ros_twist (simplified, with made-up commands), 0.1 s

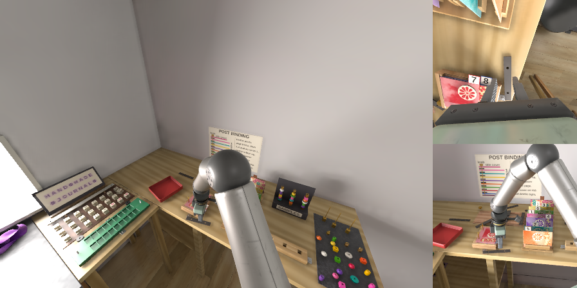R 536 152 51, 7 3 -100, -95 32 -5, 34. Base. Camera 23 139 736, 88 -11 -46, -12 -99 0

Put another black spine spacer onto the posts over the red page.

twist: {linear: {x: -0.012, y: 0.009, z: -0.037}, angular: {x: -0.01, y: 0.18, z: -0.19}}
gripper: {position: 0.034}
cmd_vel: {linear: {x: 0.000, y: 0.000}, angular: {z: 0.00}}
